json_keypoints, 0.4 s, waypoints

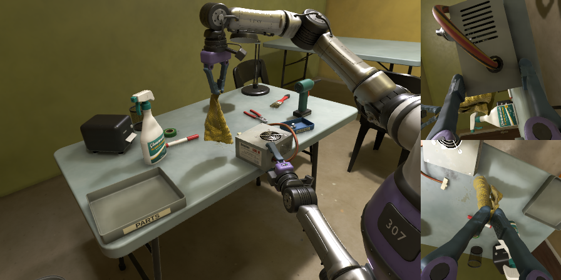R 504 -425 278, 2 -3 -100, 79 62 0, 2. L 347 -356 43, 9 -100 0, 0 0 -100, 87. Camera 582 389 548, -5 -88 -48, -99 9 -7
{"right": {"points": [501.7, -421.7, 397.6, 495.4, -431.8, 277.7, 512.5, -418.3, 277.6]}, "left": {"points": [336.2, -236.0, 43.1, 346.8, -355.5, -10.5, 346.6, -355.6, 96.5]}}

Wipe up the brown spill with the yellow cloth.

{"right": {"points": [507.3, -394.3, 433.7, 499.8, -400.6, 313.7, 515.1, -387.7, 313.7]}, "left": {"points": [337.1, -233.2, 42.8, 347.6, -352.8, -5.8, 347.4, -352.7, 91.7]}}
